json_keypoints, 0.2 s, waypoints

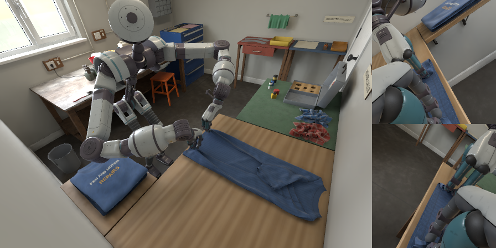R 656 -144 33, 1 0 -100, -1 100 0, 0, tips 22 49 152, 30 67 154, 6 64 153. L 649 18 54, 0 -1 -100, -1 100 -1, 0, tips 22 -52 151, 30 -69 154, 6 -67 153. Base. Camera 1102 -712 797, -51 58 -63, 79 61 -8
{"right": {"points": [655.1, -143.7, 153.1, 655.9, -153.8, 33.1, 655.7, -133.8, 33.1], "thumb": [21.9, 49.2, 151.6], "index": [30.4, 67.0, 154.1], "middle": [5.9, 64.3, 152.6]}, "left": {"points": [649.5, 19.3, 174.5, 648.9, 28.1, 54.4, 649.2, 8.1, 54.6], "thumb": [21.8, -51.8, 151.0], "index": [29.5, -68.8, 153.7], "middle": [5.6, -66.9, 152.7]}, "base": [0.0, 0.0, 0.000]}

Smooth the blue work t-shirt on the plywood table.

{"right": {"points": [654.7, -140.7, 150.4, 655.8, -150.6, 30.4, 655.6, -130.6, 30.4], "thumb": [22.9, 58.2, 148.6], "index": [29.8, 58.9, 151.1], "middle": [5.9, 63.5, 152.3]}, "left": {"points": [649.5, 19.2, 174.6, 648.8, 28.0, 54.5, 649.1, 8.0, 54.7], "thumb": [23.1, -59.2, 148.3], "index": [29.5, -61.5, 151.2], "middle": [5.8, -66.1, 152.4]}, "base": [0.1, 0.0, 0.000]}
